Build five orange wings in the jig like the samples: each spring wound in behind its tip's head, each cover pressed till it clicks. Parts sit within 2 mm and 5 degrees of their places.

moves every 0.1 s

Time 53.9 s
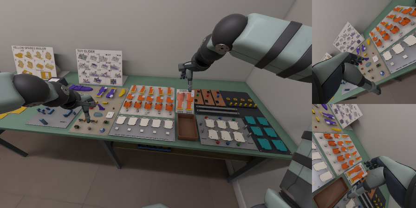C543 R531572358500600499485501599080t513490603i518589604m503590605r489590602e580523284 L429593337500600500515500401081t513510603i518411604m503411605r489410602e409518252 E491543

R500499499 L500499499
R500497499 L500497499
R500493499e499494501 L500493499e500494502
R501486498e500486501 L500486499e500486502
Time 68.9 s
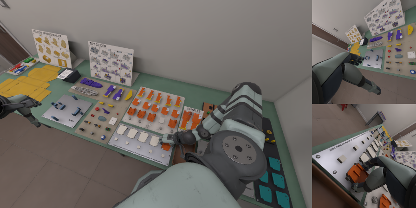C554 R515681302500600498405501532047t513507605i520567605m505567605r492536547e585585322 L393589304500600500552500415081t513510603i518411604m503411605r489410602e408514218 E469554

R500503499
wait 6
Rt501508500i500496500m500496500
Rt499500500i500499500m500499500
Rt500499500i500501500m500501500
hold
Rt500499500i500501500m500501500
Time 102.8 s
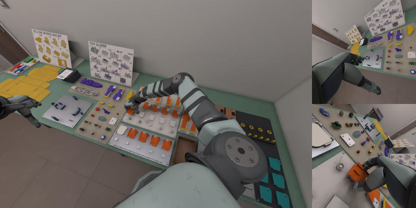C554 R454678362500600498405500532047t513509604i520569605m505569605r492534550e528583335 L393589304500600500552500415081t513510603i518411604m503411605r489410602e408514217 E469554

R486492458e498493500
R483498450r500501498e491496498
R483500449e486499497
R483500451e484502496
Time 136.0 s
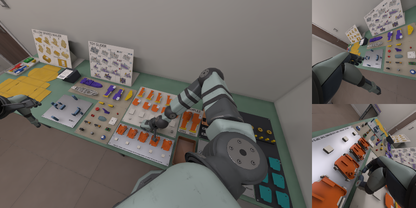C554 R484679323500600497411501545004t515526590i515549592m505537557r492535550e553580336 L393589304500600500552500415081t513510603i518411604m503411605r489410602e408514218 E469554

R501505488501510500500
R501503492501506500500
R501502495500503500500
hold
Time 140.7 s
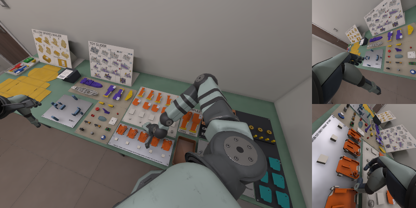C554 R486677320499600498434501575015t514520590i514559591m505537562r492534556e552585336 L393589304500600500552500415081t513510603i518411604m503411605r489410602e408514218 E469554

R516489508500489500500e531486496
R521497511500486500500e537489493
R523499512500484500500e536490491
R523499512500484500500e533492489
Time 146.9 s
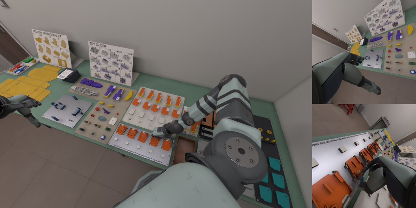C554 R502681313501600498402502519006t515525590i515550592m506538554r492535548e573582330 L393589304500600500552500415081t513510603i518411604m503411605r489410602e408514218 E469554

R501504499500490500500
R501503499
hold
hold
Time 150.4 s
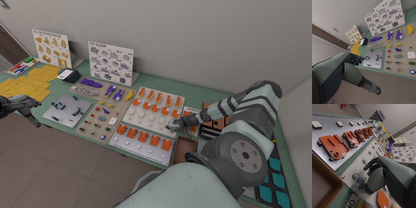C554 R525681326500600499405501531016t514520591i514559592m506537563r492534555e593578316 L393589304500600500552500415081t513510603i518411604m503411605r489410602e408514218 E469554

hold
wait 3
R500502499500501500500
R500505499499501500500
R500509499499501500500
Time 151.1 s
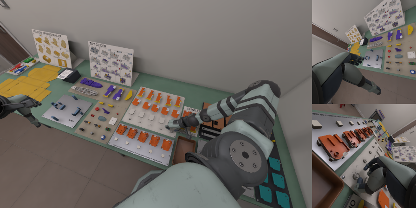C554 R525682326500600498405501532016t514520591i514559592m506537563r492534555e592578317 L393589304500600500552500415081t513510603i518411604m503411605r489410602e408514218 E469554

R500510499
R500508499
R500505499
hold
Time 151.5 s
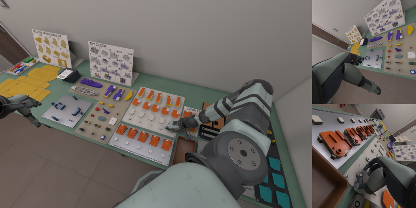C554 R526686326500600497405501532016t514520591i514559592m506537563r492534555e589579320 L393589304500600500552500415081t513510603i518411604m503411605r489410602e408514218 E469554

hold
hold
Rt500503500i500496500
Rt501505500i501495500
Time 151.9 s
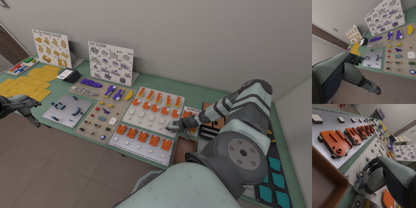C554 R525686326500600497405501532014t514521591i514557592m506537563r492534555e589579320 L393589304500600500552500415081t513510603i518411604m503411605r489410602e408514218 E469554

Ri501495500
Ri501495500
Rt500502500i500495500
Ri500495500
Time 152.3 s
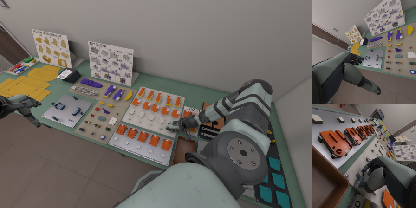C554 R525686326500600497405501532007t515525591i515551592m506537563r492534555e589579320 L393589304500600500552500415081t513510603i518411604m503411605r489410602e408514218 E469554

Rt500502500i500495500
Rt500500499i500498499m500500499
Rt500502498i501497497m500500497r500500498
hold
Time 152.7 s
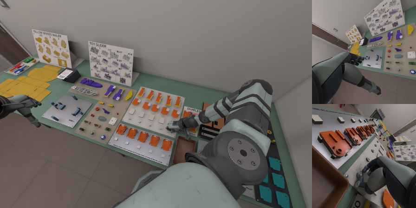C554 R526686326500600497405501532006t514525590i515549591m506537561r492534554e589579320 L393589304500600500552500415081t513510603i518411604m503411605r489410602e408514218 E469554

R500499499t501505499i501496499m500500497r500500497
R500498499m500500497
R500495499r500500498
R499493499t500504498m500500497r500500498
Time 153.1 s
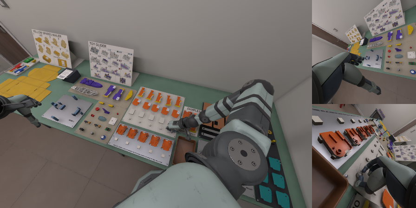C554 R525685326500600497405501532005t515525591i516550592m506537558r492534552e590579319 L393589304500600500552500415081t513510603i518411604m503411605r489410602e408514218 E469554

R499488498e510498491
R500481497i500496497m500500497r500500498
R497480489500499500500
R494486475500496500500
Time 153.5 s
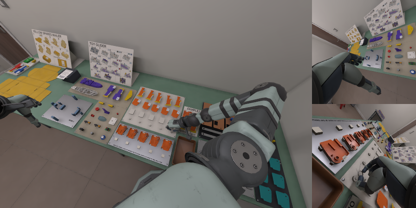C554 R524678323500600498405501531005t515525590i515550592m506537555r492534550e596578314 L393589304500600500552500415081t513510603i518411604m503411605r489410602e408514218 E469554

R491494466501495499500r500501499
R491500464501495499500
R491503469500495500500
R494506476500496500500
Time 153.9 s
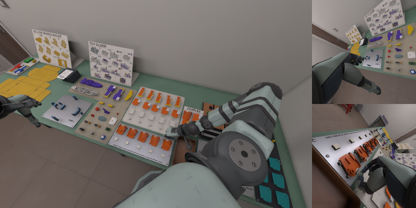C554 R521679310501600498403501524005t515525590i515550592m506537554r492535549e594579315 L393589304500600500552500415081t513510603i518411604m503411605r489410602e408514218 E469554

R496506484
R498504490500499500500
R499501495
hold
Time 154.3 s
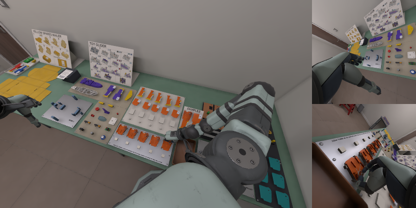C554 R520680307501600498403502523005t515525590i515550592m506537554r492535549e591580318 L393589304500600500552500415081t513510603i518411604m503411605r489410602e408514218 E469554

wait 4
R500500499
hold
hold
hold
R500501499500495500500
R501502500500491500500
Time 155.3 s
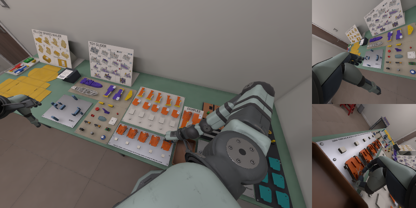C554 R520681307501600498402501520005t515525590i515550592m506537554r492535549e591580319 L393589304500600500552500415081t513510603i518411604m503411605r489410602e408514218 E469554

R501503500500489500500
R501503500500489499500
R500503499
R500502499
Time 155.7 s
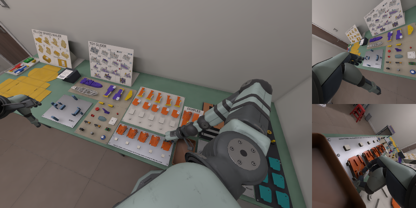C554 R521682307502600498400502507005t515525590i515550592m506537554r492535549e589579320 L393589304500600500552500415081t513510603i518411604m503411605r489410602e408514218 E469554

hold
R500500499
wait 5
Rt500502499i500498499
Rt499500500i500499500
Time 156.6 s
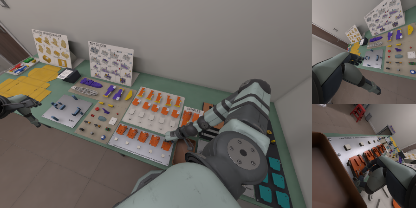C554 R521682307502600498400502507005t515525590i515550592m506537554r492535549e589580320 L393589304500600500552500415081t513510603i518411604m503411605r489410602e408514218 E469554

Rt500499500i500501500
hold
Rt501498500i500502500
Rt500498500i499505500m500499504r500499503
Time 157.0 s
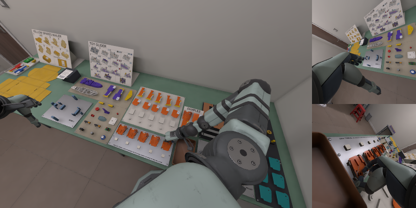C554 R521682307502600498400502507007t514524590i515551592m506537554r492535549e589580320 L393589304500600500552500415081t513510603i518411604m503411605r489410602e408514218 E469554

Rt500499500m500500505r500499504
Rm500499506r500499505
R500497499t500501500i500501500m500500504r500500504
R500492499m500500503
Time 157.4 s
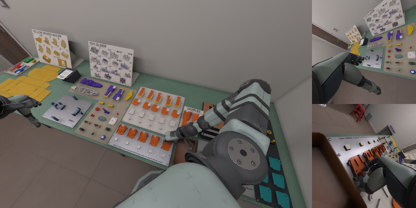C554 R521682307502600498400502507010t514523590i514555592m506536560r492534553e589580320 L393589304500600500552500415081t513510603i518411604m503411605r489410602e408514218 E469554

R500484499
R500477499
R500478498
R500485498500499501500
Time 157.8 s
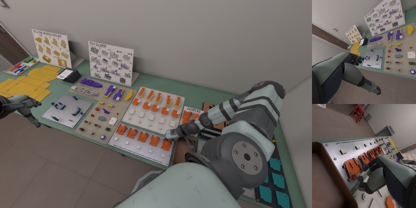C554 R521674307502600498400502507009t514524590i515555592m506536562r492534555e595577314 L393589304500600500552500415081t513510603i518411604m503411605r489410602e408514218 E469554

R500492498
hold
hold
hold
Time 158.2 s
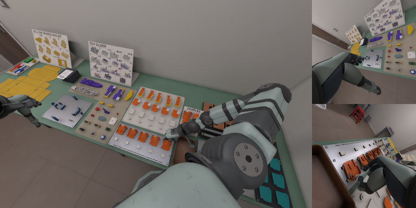C554 R521673307501600498400501506009t514524590i515555592m506536562r492534555e597577312 L393589304500600500552500415081t513510603i518411604m503411605r489410602e408514218 E469554

hold
Rt500499501i500501501m499500501
Rt500494507i500508508m499501510
Rt500482513i500521513m499508527
Rt500472512i502529511m499532540
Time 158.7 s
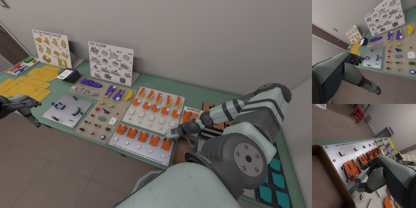C554 R521673307501600498400501506027t515514600i514569603m504538580r492534555e597577312 L393589304500600500552500415081t513510603i518411604m503411605r489410602e408514218 E469554

Rt499472506i505525504m501551533
Rt498482501i503513500m501540518
Ri504505499m501526502
Rt499496499m500511499
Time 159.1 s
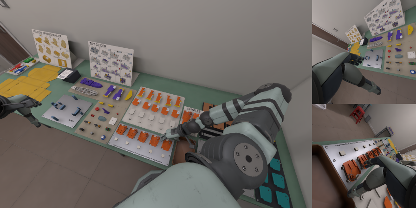C554 R521673307501600498400501506080t513491604i519589604m505585605r492534555e597577312 L393589304500600500552500415081t513510603i518411604m503411605r489410602e408514218 E469554

hold
Rt500499500
Rm500501500
R500499500t500506501i500499500m500499500
R501499507t500510501i500496501m500495500
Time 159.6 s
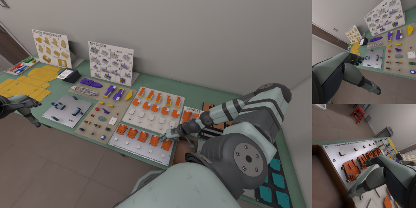C554 R521673307501600498400501506080t513492604i520588605m505589605r492534555e597577312 L393589304500600500552500415081t513510603i518411604m503411605r489410602e408514218 E469554

R501499517501501500500t500511501i500493501m500491500
R502500529t500511500i500491500m500489500
R502500539500502501500t500506500i500489500m500489500
R502500546t500505500i500490500m500495500
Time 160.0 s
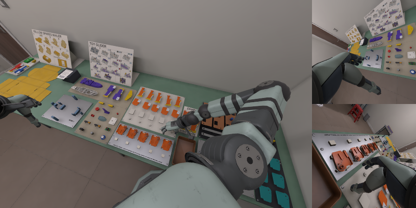C554 R521673321500600498400500508060t513504604i520577605m505576605r492534555e596575314 L393589304500600500552500415081t513510603i518411604m503411605r489410602e408514218 E469554

R503500549500502501500t500504500i500495500m500495500
R503500550t500504500i500499500m500499500e485495515
R503500550501502501500t500508500i500499500m500497500r500500499
R503500549t500501500i500498500r500500501
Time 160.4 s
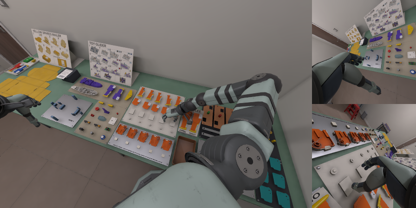C554 R522673342499600499401499511051t513510604i520573605m505574605r492534555e591572319 L393589304500600500552500415081t513510603i518411604m503411605r489410602e408514218 E469554

R503499549500502501500t500499500i500498500m500497500
R503500549500502501500r500500501
R503500549500502500500
R503500549501502500500
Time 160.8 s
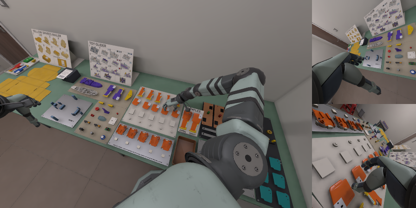C554 R524673363498600498401498513051t513508604i520572605m505571605r492534556e581572326 L393589304500600500552500415081t513510603i518411604m503411605r489410602e408513218 E469554

R502500549501502501500
R503502547501502501500
R503505543501502501500
R503508534
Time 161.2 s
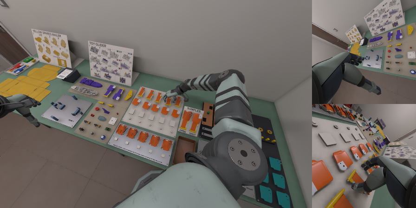C554 R524675382496600499401497515051t513508604i520572605m505571605r492534556e570578331 L393589304500600500552500415081t513510603i518411604m503411605r489410602e408513217 E469554

R502510524501502500500
R501508514
R501505506
R501501501
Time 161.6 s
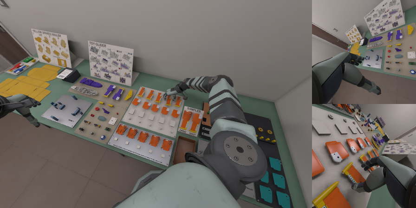C554 R525679387497600499401497517051t513508604i520572605m505571605r492534556e564585332 L393589304500600500552500415081t513510603i518411604m503411605r489410602e408513217 E469554

R500499500
hold
hold
R500499498
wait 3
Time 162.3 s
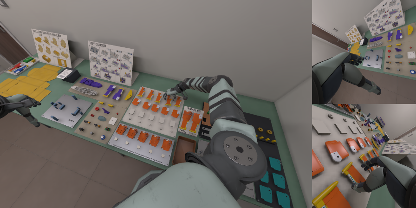C554 R525679388497600499401497517051t513508604i520572605m505571605r492534556e564586332 L393589304500600500552500415081t513510603i518411604m503411605r489410602e408513217 E469554

hold
hold
hold
R499498498
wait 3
R500505498t500503500i500497500m500497500
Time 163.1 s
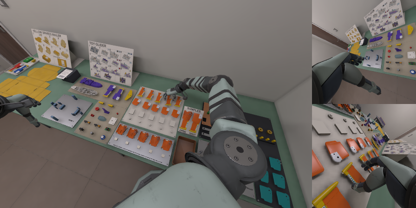C554 R525678387497600499401497517051t513508604i520572605m505571605r492534556e564585332 L393589304500600500552500415081t513510603i518411604m503411605r489410602e408513217 E469554

R499512498499499500500t500505500i500495500m500495500
R499512498t500505500i500495500
R499508499t500505500i500495500m500495500
R500504499t500504500i500495500m500495500
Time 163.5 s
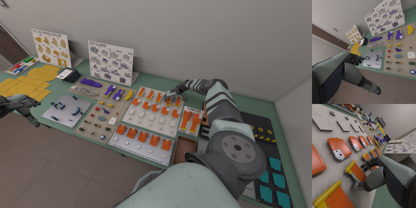C554 R525683387497600498401497516041t513512604i520566605m505566605r492534556e562591332 L393589304500600500552500415081t513510603i518411604m503411605r489410602e408513217 E469554

Rt500504500i500495500m500495500
Rt500504500i500495500m500495500
Rt500501500i500495500m500495500
Rt500503500i500499500m500499500
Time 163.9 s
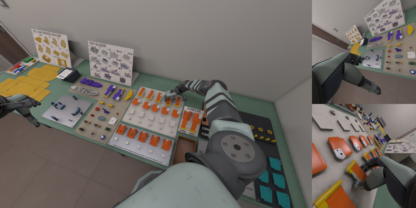C554 R525684387497600498401497516035t513514605i520561605m505561606r492534556e561591332 L393589304500600500552500415081t513510603i518411604m503411605r489410602e408513217 E469554

Rt501512498i499496499m500496498r500500498
Rt501521495i499493498m500493497
Rt502522495i499491498m500491497r500500497
Rt501522495i499489498m500489497
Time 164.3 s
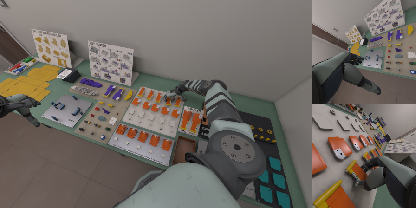C554 R525684387497600498401497516032t513517604i520561605m505562605r492534553e561591332 L393589304500600500552500415081t513510603i518411604m503411605r489410602e408513217 E469554

R500498498r500500498
R500495498r500500498
R500489498r500500498
R500480498
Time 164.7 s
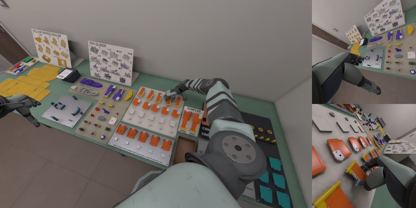C554 R525681387497600498401497516032t512517605i520561605m505561605r492534551e562589332 L393589304500600500552500415081t513510603i518411604m503411605r489410602e408513217 E469554

R499473497r500500498
R498469488499500498500
R496471476496500496500e516464497
R494480461494500494500t502522494r500501498
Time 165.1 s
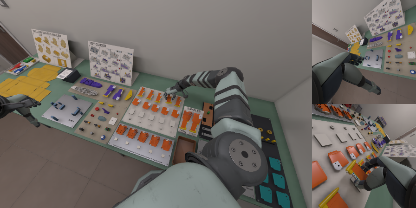C554 R524670381500600495401501516032t512516605i520561605m505561605r492534549e568576332 L393589304500600500552500415081t513510603i518411604m503411605r489410602e408514217 E469554

R492492451493500492500
R492499446492500491500
R491500446491500491500
R492500447491500490500t502521494r499501499
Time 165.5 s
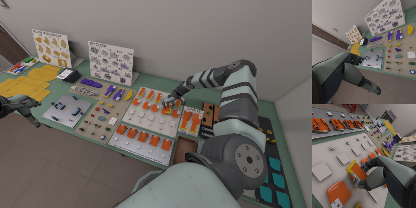C554 R521669359513598484402515516032t513517604i520561605m505561605r492535548e573567330 L393589304500600500552500415081t513510603i518411604m503411605r489410602e408514218 E469554

R492500447491500490500e499493500
R492500447492500491500e499495500
R492500446492500491500
R492499446492500491500
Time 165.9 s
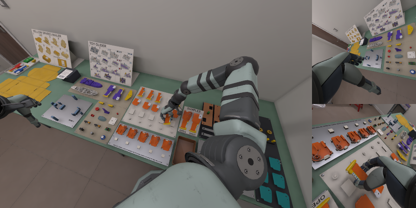C554 R519669340524593474405529514032t513517604i520561605m505561605r491536547e572564330 L393589304500600500552500415081t513510603i518411604m503411605r489410602e408514218 E469554

R492499447492501491500
R492500448492501491500
R492501448491500491500
R492501447491500491500
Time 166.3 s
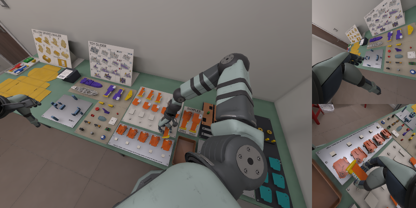C554 R516669315538585462411544509032t513517604i520561605m505561605r491536547e565563333 L393589304500600500552500415081t513510603i518411604m503411605r489410602e408514218 E469554

R492501447492500491500
R493500450492500491500
R494501454493500492500e471511506
R495502463494500494500
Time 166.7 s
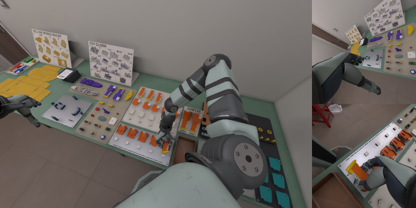C554 R513670295548575454417555504032t513517604i520561605m505561605r491536547e553565336 L393589304500600500552500415081t513510603i518411604m503411605r489410602e408514218 E469554

R497502473496501496500
R498501483497501497500
R499501490
hold
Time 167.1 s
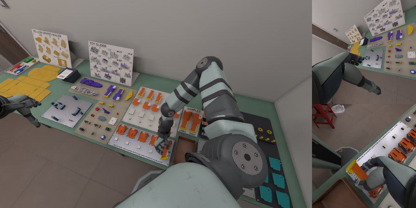C554 R512670289550571451419559503032t513517604i520561605m505561605r491536547e548568337 L393589304500600500552500415081t513510603i518411604m503411605r489410602e408514218 E469554

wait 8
R501500499
hold
hold
hold
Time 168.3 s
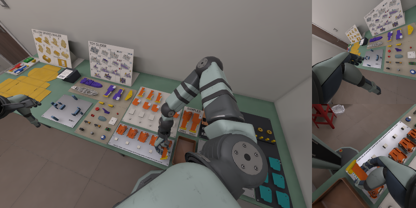C554 R512670289550571451419558503032t513517604i520561605m505561605r491536547e548568337 L393589304500600500552500415081t513510603i518411604m503411605r489410602e408514218 E469554

R502505499499501499500
R504509499498503499500
R503509499
R501506499
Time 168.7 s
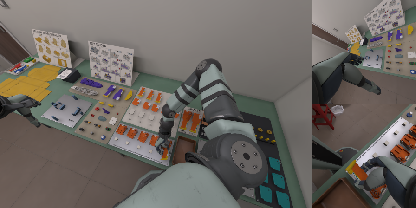C554 R513673289549570448420559504032t513517604i520561605m505561605r491536547e548570337 L393589304500600500552500415081t513510603i518411604m503411605r489410602e408514218 E469554

R500503499
R501501500
R502500502501501501500
R503500504501502504500
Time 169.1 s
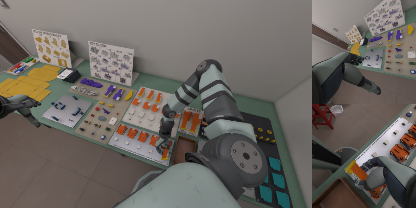C554 R514674290548571448419558505032t513517604i520561605m505561605r491536547e549571337 L393589304500600500552500415081t513510603i518411604m503411605r489410602e408514218 E469554

R503500504502504509500
R504500503503505512500
R504500502504505512500
R503501501503505511500
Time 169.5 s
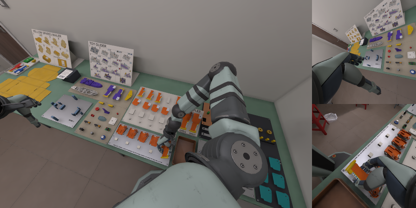C554 R514674291533579449411545513032t513517604i520561605m505561605r491536547e561572335 L393589304500600500552500415081t513510603i518411604m503411605r489410602e408514218 E469554

R502501500503505510500
R501501500503505510500
R501501500503505512500
R501501500504506514500
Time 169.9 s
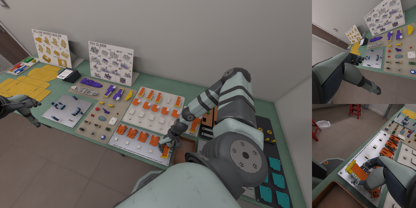C554 R514675292515585450407529521032t513517604i520561605m505561605r491536547e573575330 L393589304500600500552500415081t513510603i518411604m503411605r489410602e408514218 E469554

R500501501504506514500
R500502501504506513500
R500501501503504508500
R500500500501502503500
